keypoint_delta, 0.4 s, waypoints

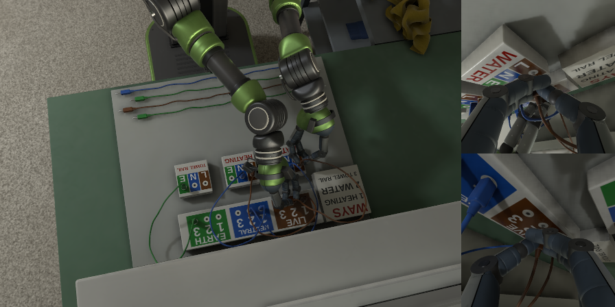R 184 922 155, 47 78 -41, 41 22 89, 0, tips 0 -7 143, 12 -6 140, -12 11 146. L 224 923 259, -11 78 -62, 87 -23 -45, 0, tips 0 7 143, 12 6 141, -12 -11 146. Base. Camera 992, 4 96 28, 100 -4 0

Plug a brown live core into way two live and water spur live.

R500523500498501501498501501t500529481i500485490m500464477 L501521499499501501499501501t500471481i500515490m500536476 B500500500
